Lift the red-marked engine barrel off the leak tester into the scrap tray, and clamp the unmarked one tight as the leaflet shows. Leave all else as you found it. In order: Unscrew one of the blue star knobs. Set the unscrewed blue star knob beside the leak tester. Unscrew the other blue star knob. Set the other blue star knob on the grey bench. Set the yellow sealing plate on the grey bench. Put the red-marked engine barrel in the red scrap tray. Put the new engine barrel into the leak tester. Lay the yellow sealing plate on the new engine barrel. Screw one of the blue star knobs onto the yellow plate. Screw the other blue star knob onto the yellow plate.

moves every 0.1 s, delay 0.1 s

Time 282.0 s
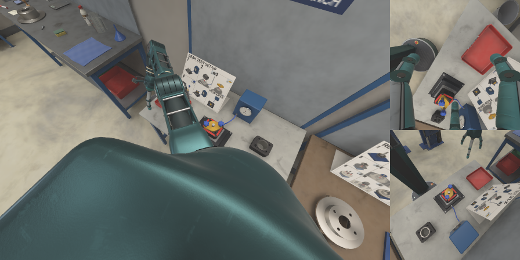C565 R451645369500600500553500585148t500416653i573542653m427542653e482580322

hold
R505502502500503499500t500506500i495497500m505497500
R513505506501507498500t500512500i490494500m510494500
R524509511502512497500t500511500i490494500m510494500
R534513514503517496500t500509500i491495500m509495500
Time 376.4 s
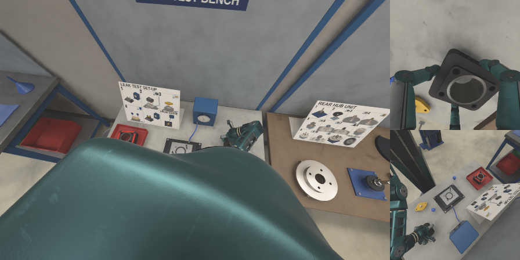C565 R561703324499600500598501478096t500459651i554531652m442533653e534634272

R499464499500519499500
R499467499500517499500
R500475499500512498500
R500484500500506498500
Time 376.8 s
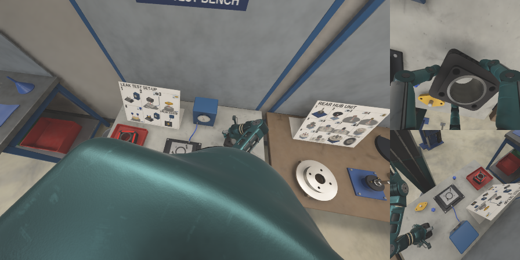C565 R561692325498600500589502454096t500460651i554531652m442533653e531636268

hold
hold
R500493500499500498500
R500493499
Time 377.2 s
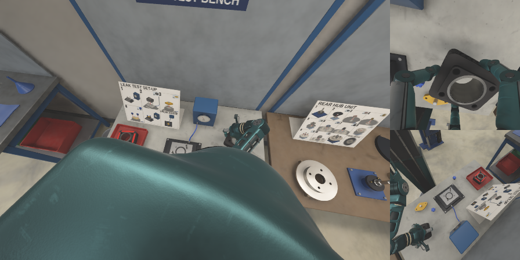C565 R561691324498600501587502451096t500460651i554531652m442533653e531636267

hold
B493500506
B481500515
B468499526
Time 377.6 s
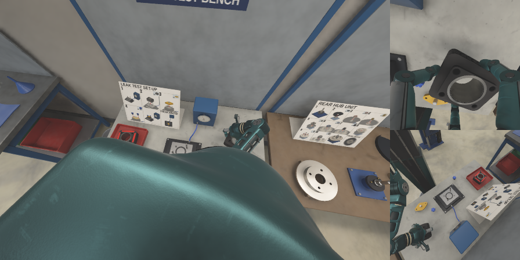C566 R561691324499600500587501451096t500460651i554531652m443533653e529636265

R495491495 B457499535
R494492495 B447498541
B441498546
B439497548
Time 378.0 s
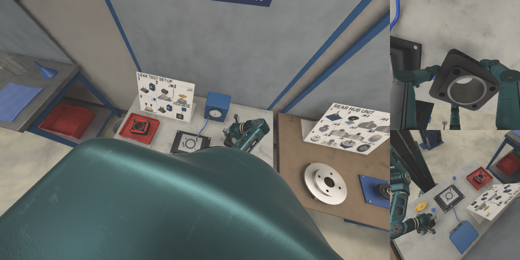C565 R561691325499600500587501451096t500460651i554531652m443533653e529636265

R501494499 B439497548
R501494500499500498500 B443498545
B449498540
B459499534
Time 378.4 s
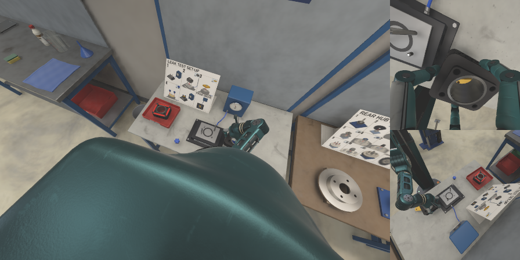C565 R561691325499600500587501451096t500460651i554531652m442533653e529636266

B470499524
R503495501 B482499514
hold
hold
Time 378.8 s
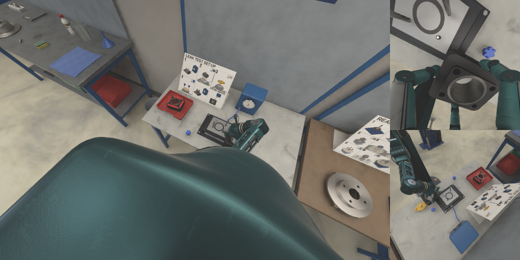C565 R561691325500600501587501451096t500460651i554531652m442533653e532637269

hold
hold
R498493497499500498500
hold
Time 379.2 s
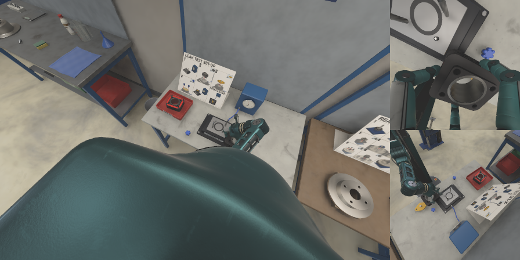C565 R561691324499600500587501451096t500460651i554531652m443533653e531636267

hold
hold
hold
R495485506 B500500500
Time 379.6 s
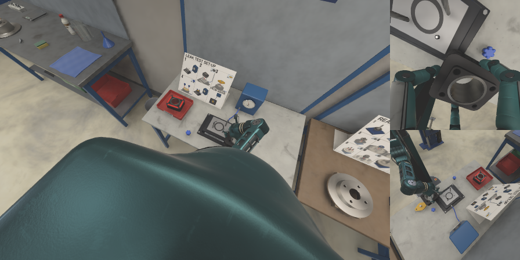C565 R561691325500600500587500451096t500460651i554531652m442533653e531636268

R489474514
R484463523499500498500
R480459528
R477459534499499498500
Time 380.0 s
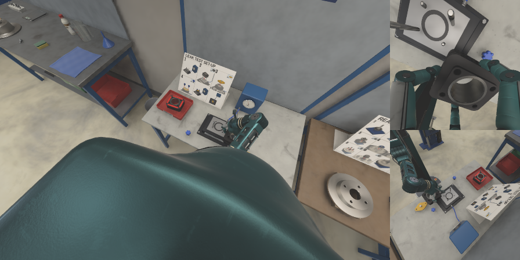C565 R556682332500600499587500451095t500461651i554531652m442533653e531634274

R476465536498499498500
R475474539
R474483539499500498500
R477490532
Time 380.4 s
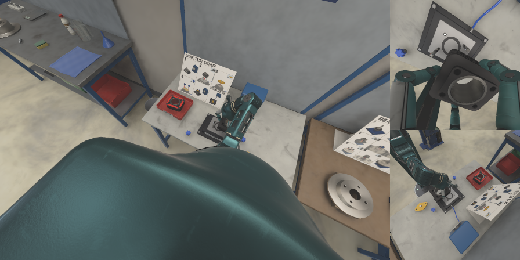C565 R546671349501600498587498451095t500461651i554531652m442533653e530628286

R484493522
R493494510
R498493502
hold
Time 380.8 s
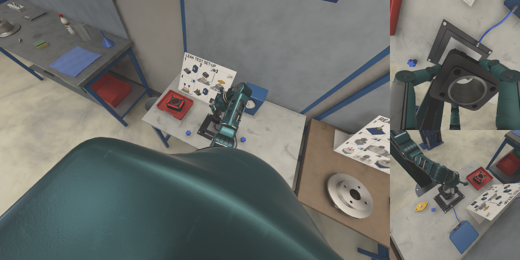C565 R540671357501600497587498452095t500461651i554531652m442533653e529626290

hold
hold
hold
hold
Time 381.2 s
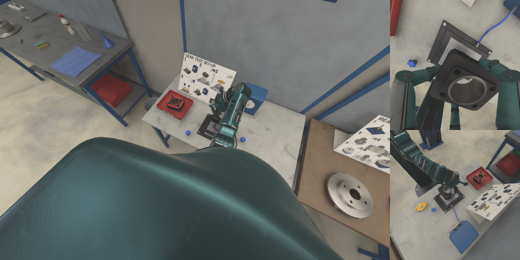C565 R540671358501600498587498452095t500461651i554531652m442533653e529626290

hold
hold
R499495497499500497500
R498498497
